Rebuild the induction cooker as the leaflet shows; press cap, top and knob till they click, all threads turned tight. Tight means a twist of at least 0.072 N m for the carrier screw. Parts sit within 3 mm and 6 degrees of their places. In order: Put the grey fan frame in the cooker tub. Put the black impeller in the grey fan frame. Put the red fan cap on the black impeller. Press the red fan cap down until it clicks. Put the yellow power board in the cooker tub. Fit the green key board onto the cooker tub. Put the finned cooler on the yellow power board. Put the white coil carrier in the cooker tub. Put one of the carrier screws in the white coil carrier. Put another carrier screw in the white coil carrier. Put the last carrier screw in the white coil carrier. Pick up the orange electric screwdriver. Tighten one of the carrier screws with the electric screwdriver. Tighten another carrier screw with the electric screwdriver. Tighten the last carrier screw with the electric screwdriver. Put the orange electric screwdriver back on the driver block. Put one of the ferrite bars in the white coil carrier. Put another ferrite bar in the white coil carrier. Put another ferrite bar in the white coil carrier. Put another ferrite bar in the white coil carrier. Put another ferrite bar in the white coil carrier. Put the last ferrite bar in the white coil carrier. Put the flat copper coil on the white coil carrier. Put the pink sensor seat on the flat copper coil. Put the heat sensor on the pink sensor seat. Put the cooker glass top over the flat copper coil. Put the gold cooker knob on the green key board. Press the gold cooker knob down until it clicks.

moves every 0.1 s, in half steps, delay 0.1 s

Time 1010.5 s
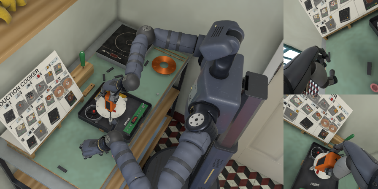C552 R488795473500600501421500562035t512520624i523570625m507572625r490543556l478542551e528748536 L472821415500600500598500481014t518474607i517433608m506456574r490460566l479461559e535762340

R500508502500504498500
R500508502500504498500
Rt511541485
R500508504500504498500t514540485m498478492
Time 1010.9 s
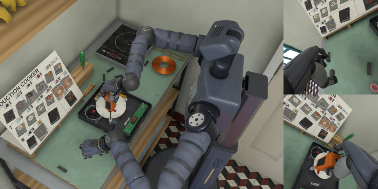C552 R488795473500600501422500563035t509521623i524569625m508573625r490543556l478542551e527749535 L472821415500600500598500481014t518474607i517433608m506456574r490460566l479461559e535762340

R500508502500506498500t517540485
hold
R500510500
hold
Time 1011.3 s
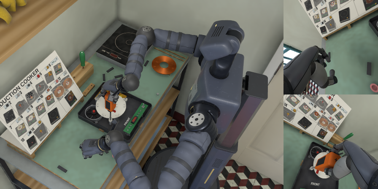C552 R488795474500600501423500564035t513520624i524570625m507572625r490543556l478542551e527749535 L472821415500600500598500481014t518474607i517433608m506456574r490460566l479461559e535762340

R500508502
hold
R502508502500504500500
hold
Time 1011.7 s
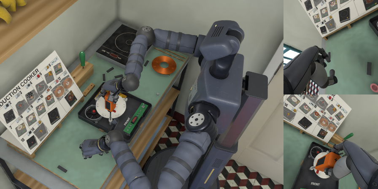C552 R488795473501600501423500564035t513520624i524570625m508572625r490543556l478542551e527749535 L472821415500600500598500481014t518474607i517433608m506456574r490460566l479461559e535762340

R500498500500500500500t515541484
R500498502t519541484m497477491
hold
hold
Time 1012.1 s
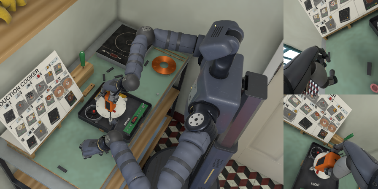C552 R488795474500600501423500563035t516520624i524570625m507571625r490543556l478542551e527749535 L472821415500600500598500481014t518474607i517433608m506456574r490460566l479461559e535762340

Rm498481492
hold
Rt507542484m499482493
R500502500
R500506500500504500500
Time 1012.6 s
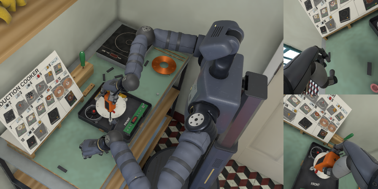C552 R488795473500600501423500564035t519520624i523570625m505570625r490543556l478542551e527749535 L472821415500600500598500481014t518474607i517433608m506456574r490460566l479461559e535762340

Rt506542484
R502508500500504500500
R502508502500504500500
R498508502500506498500
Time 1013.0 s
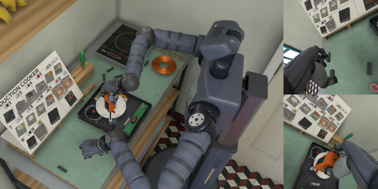C552 R488795473500600501424499564035t518520624i523570625m506570625r490543556l478542551e527749535 L472821415500600500598500481014t518474607i517433608m506456574r490460566l479461559e535762340

Rt506541484
R502508502500504500500
R502508502500504500500
R500510502
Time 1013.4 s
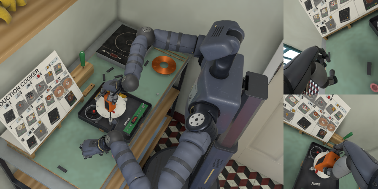C552 R488795473500600500425500566035t518520624i523570625m506570625r490543556l478542551e527749534 L472821415500600500598500481014t518474607i517433608m506456574r490460566l479461559e535762340

R500510502500504498500
R500508504500506498500
Rt515541485m498478492
hold
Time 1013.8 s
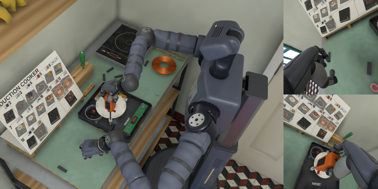C552 R488795473500600500426500567035t512521624i524570625m506572625r490543556l478542551e527749534 L472821415500600500598500481014t518474607i517433608m506456574r490460566l479461559e535762340

R502510500500504500500
R502508500
hold
hold
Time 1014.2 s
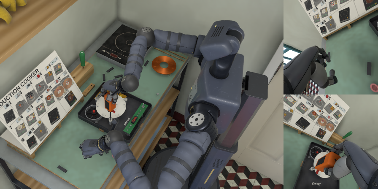C552 R488795473500600500427500568035t515520624i523570625m505572625r490543556l478542551e527749534 L472821415500600500598500481014t518474607i517433608m506456574r490460566l479461559e535762340

R500508498502504498500
hold
R504508504500506500500t519542484
R500498500500500500500
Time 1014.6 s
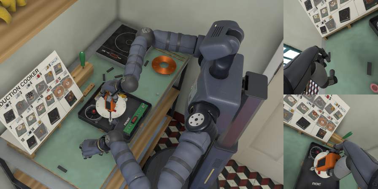C552 R488795473500600501426499568035t507521623i524568625m506573625r490543556l478542551e527749533 L472821415500600500598500481014t518474607i517433608m506456574r490460566l479461559e535762340

hold
Rt521542483
hold
hold
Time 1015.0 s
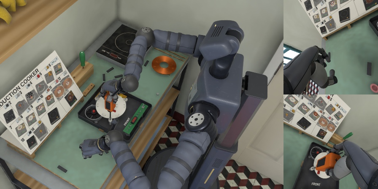C552 R488795473500600501425499566035t509520624i524569625m506573626r490543556l478542551e527749533 L472821415500600500598500481014t518474607i517433608m506456574r490460566l479461559e535762340

R500500500500502500500
R500500500500494500500t521542483
R502500500500484500500
R502500500500480500500
R502500500500482500500
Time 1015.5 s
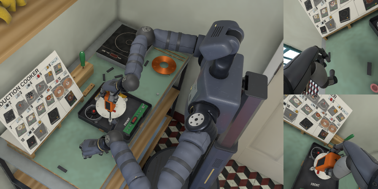C552 R488795473500600501420499560035t513520624i524569625m506572625r490543556l478542551e527749535 L472821415500600500598500481014t518474607i517433608m506456574r490460566l479461559e535762340

R500500500
R500500500500500500500
hold
hold
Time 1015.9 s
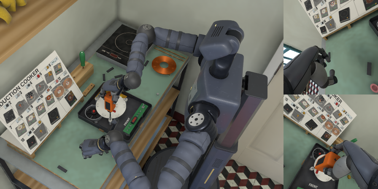C552 R488795473500600501415500552035t517520624i524570625m506571625r490543556l478542551e528749538 L472821415500600500598500481014t518474607i517433608m506456574r490460566l479461559e535762340

hold
R500500500500502500500t511542483i497479493m500481492
R500498500500496500500
R500494500500492500500
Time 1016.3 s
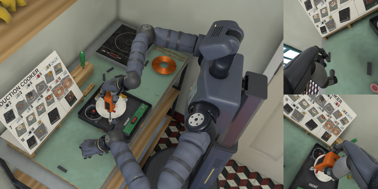C552 R488795473500600501414500552035t518520624i523570625m506571625r490543556l478542551e528749538 L472821415500600500598500481014t518474607i517433608m506456574r490460566l479461559e535762340

R500492500500490500500
R500490498500490500500
R502490500500488502500t507542484m499482493
R502492502498488502500
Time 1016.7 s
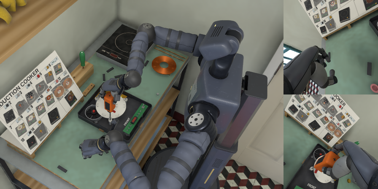C552 R488794473501600501410500544035t522520624i522571625m506570625r490543556l478542551e529748540 L471821415500600500598500481014t518474607i517433608m506456574r490460566l479461559e535762340

Rt503541484
R502494498500500500500
Rt500540484
hold
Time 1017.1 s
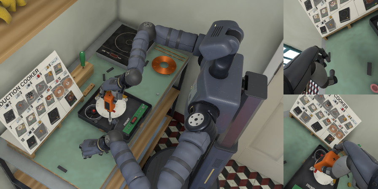C552 R488794473500600501408500539034t524520624i522571625m506569625r490543556l478542551e529748542 L471821415500600500598500481014t518474607i517433608m506456574r490460566l479461559e535762340

hold
R502494498500500500500t499540484i499478493m500483493
R502494498500494500500
R502494498500488500500
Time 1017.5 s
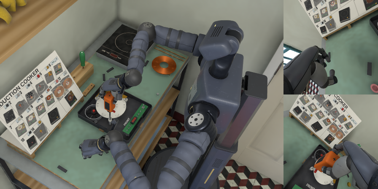C552 R488794473500600501408500539035t522520624i522571625m506569625r490543556l478542551e529748542 L471821415500600500598500481014t518474607i517433608m506456574r490460566l479461559e535762340

R502498500500486500500t498540484
R501498506498486500500
R501496506498486500500t497540485
R502496500500488500500
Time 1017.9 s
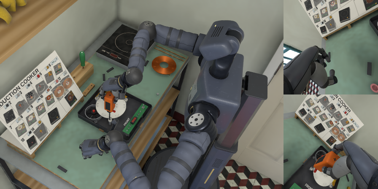C552 R488794473500600501405500530035t521520624i522571625m506570625r490543556l478542551e530748544 L472821415500600500598500481014t518474607i517433608m506456574r490460566l479461559e535762340

hold
R500496500500498500500
hold
hold
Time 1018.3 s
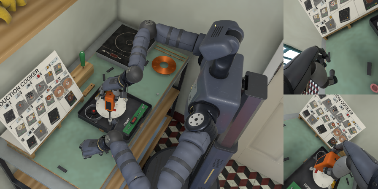C552 R488793473500600501403500525035t518520624i522571625m506571625r490543556l478542551e530748546 L472821415500600500598500481014t518474607i517433608m506456574r490460566l479461559e535762340

R502482502t500540484i499479493
R505466507
R517466526500504500500
R532480552500506500500
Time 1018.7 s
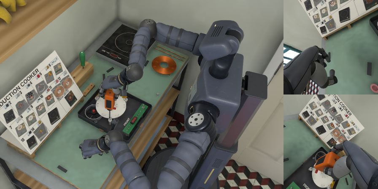C552 R488790474500600501403500525035t515520624i524570625m507572626r490543556l478542551e531746546 L471821415500600500598500481014t518474607i517433608m506456574r490460566l479461559e535762340

R537490577498508498500e533494566
R546496590498510498500e542498575
R548498592498510498500e549502578
R548498588498510498500t505540485m499479492e554504575
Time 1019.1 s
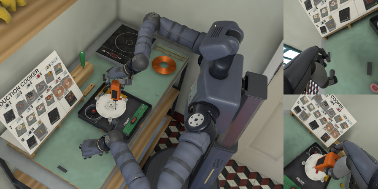C552 R494788486501600500404501530035t513521624i524570625m507572626r490543556l478542551e537746560 L472822415500600500598500481014t518474607i517433608m506456574r490460566l479461559e535762340

R547498582500510498500e556504571
R542500575500510498500e557498563
R530510554500508498500e541506543
R515516528t506540485e522510521
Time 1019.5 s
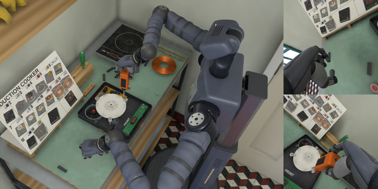C552 R504788504501600499407501536035t513520624i524570625m508572626r490543556l478542551e549746575 L472821415500600500598500481014t518474607i517433608m506456574r490460566l479461559e535762340

R505512509
hold
hold
R502496500t506540485i497480494
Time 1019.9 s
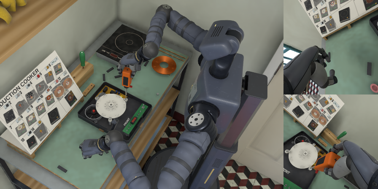C552 R507791510502600499408502539035t514520624i524570625m508572626r490543556l478542551e552748578 L472821415500600500598500481014t518474607i517433608m506456574r490460566l479461559e535762340

hold
R502498502
R500502502
R500508500
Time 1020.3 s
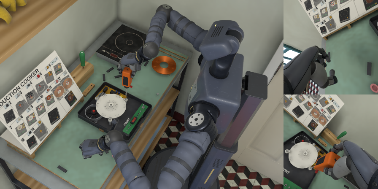C552 R507790510502600499408502539035t515520624i524570625m508572626r490543556l478542551e552748578 L472821415500600500598500481014t518474607i517433608m506456574r490460566l479461559e535762340

R502512500
R502512500
R500512500
hold
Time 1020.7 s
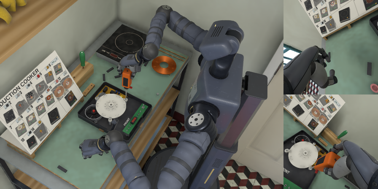C552 R507793510502600499408502539035t515520624i524570625m508572626r490543556l478542551e553749579 L472821415500600500598500481014t518474607i517433608m506456574r490460566l479461559e535762340

hold
R502506500
hold
hold
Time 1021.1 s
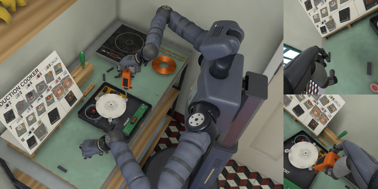C552 R507793510501600499408502539035t515520624i524570625m508572626r490543556l478542551e553750579 L472821415500600500598500481014t518474607i517433608m506456574r490460566l479461559e535762340

hold
Rt506540485m498479492
hold
R500504500
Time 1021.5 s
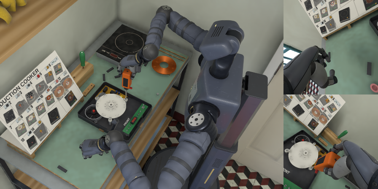C552 R507793510501600499408502539035t516520624i524570625m508572626r490543556l478542551e553750579 L472821415500600500598500481014t518474607i517433608m506456574r490460566l479461559e535762340

R502506500500502500500
R502508500
R500508500500502498500
R500508502500502498500
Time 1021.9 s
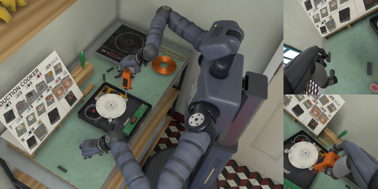C552 R507793510501600499408501540035t518520624i523571625m507571626r490543556l478542551e553750579 L472821415500600500598500481014t518474607i517433608m506456574r490460566l479461559e535762340

R500508502t502541484m498481492
R502510502500502500500
R502508500500504500500
hold
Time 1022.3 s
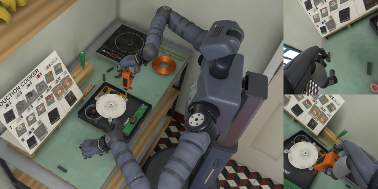C552 R507794510501600498409502541035t517520624i523571625m506571625r490543556l478542551e552750578 L472821415500600500598500481014t518474607i517433608m506456574r490460566l479461559e535762340

R500508502500502498500
R500510502500502498500
hold
R500508498502502498500
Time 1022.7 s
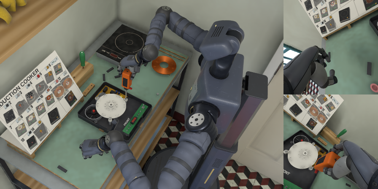C552 R507794510501600498410502543035t517520624i523571625m505571625r490543556l478542551e552750578 L472821415500600500598500481014t518474607i517433608m506456574r490460566l479461559e535762340

R500508498502504498500t502540485
hold
hold
R504508502500502500500
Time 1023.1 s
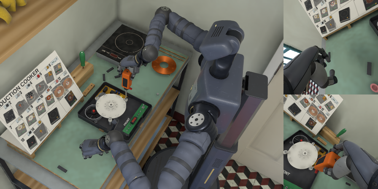C552 R507794510501600499410502545035t516520624i523571625m505571625r490543556l478542551e551750577 L472821415500600500598500481014t518474607i517433608m506456574r490460566l479461559e535762340

R504508502500504500500
R502508502
R498510502500502498500
R498510502500502498500
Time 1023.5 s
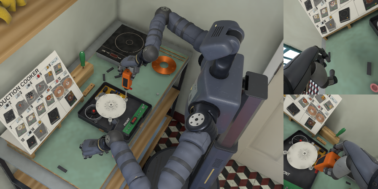C552 R508794510501600499411501546035t516520624i523571625m505571625r490543556l478542551e551750577 L472821415500600500598500481014t518474607i517433608m506456574r490460566l479461559e535762340

R500508502500502498500
R500508502500502498500t501540485m500481492
R500510502500504498500
hold
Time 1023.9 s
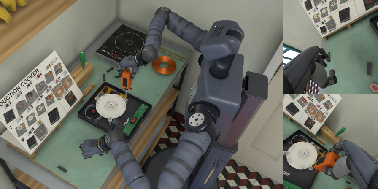C552 R507794510501600498412502547035t516520624i523571625m505571625r490543556l478542551e551751577 L472821415500600500598500481014t518474607i517433608m506456574r490460566l479461559e535762340

hold
R504508498502502500500
hold
R500510500500502498500
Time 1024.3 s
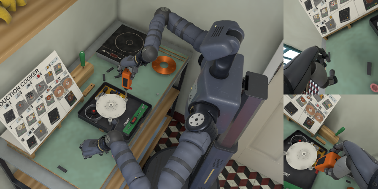C552 R507794510501600498413502549035t513521624i523570625m506572625r490543556l478542551e550751576 L472821415500600500598500481014t518474607i517433608m506456574r490460566l479461559e535762340

R498508500500504498500t506540485m499479492
R500508500
R500508502500502498500
R500510502500502498500
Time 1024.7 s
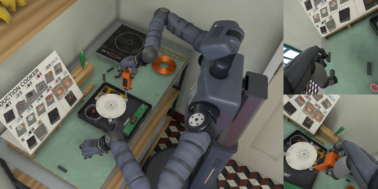C552 R507794510501600499414502551035t514521624i523571625m506572625r490543556l478542551e550751576 L472821415500600500598500481014t518474607i517433608m506456574r490460566l479461559e535762340

hold
R502508502500502498500
hold
R504510502500504500500
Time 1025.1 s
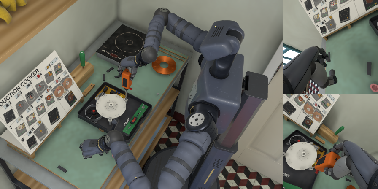C552 R507794510501600499414502552035t514521624i523571625m506572625r490543556l478542551e549751576 L472821415500600500598500481014t518474607i517433608m506456574r490460566l479461559e535762340

hold
hold
R500510502500502498500
hold
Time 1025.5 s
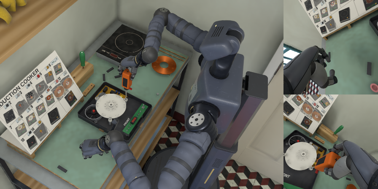C552 R508794510501600498416502553035t514521624i523571625m506572625r490543556l478542551e549751576 L472821415500600500598500481014t518474607i517433608m506456574r490460566l479461559e535762340

R500508498502502498500
R500510498502502498500
R500508500500504498500
hold
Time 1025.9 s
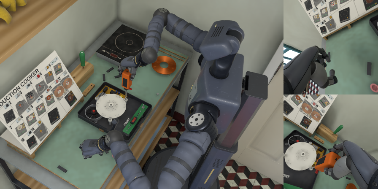C552 R507794510501600499416501555035t514521624i523571625m506572625r490543556l478542551e549751575 L472821415500600500598500481014t518474607i517433608m506456574r490460566l479461559e535762340

hold
R500510502500502498500
hold
R502508500
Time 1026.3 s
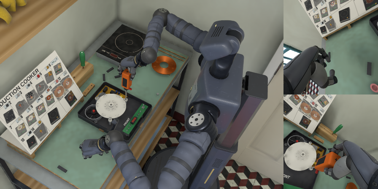C552 R507795510501600498417502556035t514521624i523571625m506572625r490543556l478542551e549751575 L472821415500600500598500481014t518474607i517433608m506456574r490460566l479461559e535762340

hold
Rt506540485
R502508502500502500500
hold
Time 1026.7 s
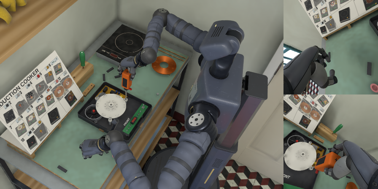C552 R507795510502600498418502557035t513521624i523570625m506572625r490543556l478542551e548751574 L472821415500600500598500481014t518474607i517433608m506456574r490460566l479461559e535762340

hold
hold
Rt511540485i498481494m499478491
Rt515541484i498483494
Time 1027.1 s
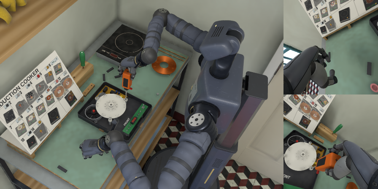C552 R507795510501600498418502557035t508520624i524568625m506573625r490543556l478542551e549752575 L472821415500600500598500481014t518474607i517433608m506456574r490460566l479461559e535762340

Rt519542484i498485495
Rt522542485
Rt524543484i497487496
hold
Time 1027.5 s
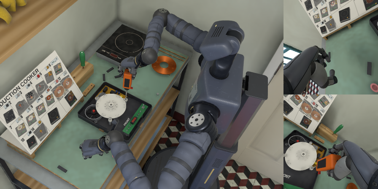C552 R507795510501600498417501555034t503520623i524566624m508572625r490543556l478542551e549752575 L472821415500600500598500481014t518474607i517433608m506456574r490460566l479461559e535762340

R500508504500506498500t526543484
R500508504500508498500
hold
R502508502500510498500t526544483
hold
